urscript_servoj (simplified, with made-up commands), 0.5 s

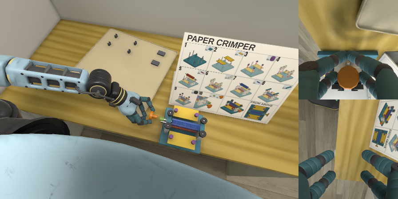R joints 101 91 -75 130 107 -110 28, 323 -342 305, 0 0 -100, 97 24 0, 40, tips 19 -28 131, 19 28 131, -19 28 131, -19 -28 132. L joints 61 74 -100 136 -106 34 62, 295 95 69, 6 -64 -77, 100 9 0, 0, tips 19 5 131, 19 -8 130, -19 -24 131, -19 24 131. Torso joints 758. Base. Head 19 63. Camera 112 20 597, 43 15 -89, 33 -94 0
right: servoj([1.7628, 1.5847, -1.3161, 2.2672, 1.8637, -1.9125, 0.4882])
right: rq_move(164)
right: set_thumb([0.019, -0.028, 0.131])
right: set_index([0.019, 0.028, 0.131])
right: set_middle([-0.019, 0.028, 0.131])
right: set_ring([-0.019, -0.028, 0.132])
left: servoj([1.0716, 1.2857, -1.7469, 2.3783, -1.8488, 0.5911, 1.0869])
left: rq_move(255)
left: set_thumb([0.019, 0.005, 0.131])
left: set_index([0.019, -0.008, 0.130])
left: set_middle([-0.019, -0.024, 0.131])
left: set_ring([-0.019, 0.024, 0.131])
set_torso([0.758])
set_base([0.000, 0.000, 0.0000])
set_head([0.3362, 1.1012])

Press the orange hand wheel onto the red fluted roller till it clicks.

right: rq_move(165)
left: servoj([0.9963, 1.2228, -1.7734, 2.2974, -1.9403, 0.5103, 1.1136])
left: set_thumb([0.019, 0.002, 0.130])
left: set_index([0.019, -0.005, 0.129])
left: set_middle([-0.019, -0.017, 0.129])
left: set_ring([-0.019, 0.018, 0.129])
set_base([0.000, 0.000, -0.0003])
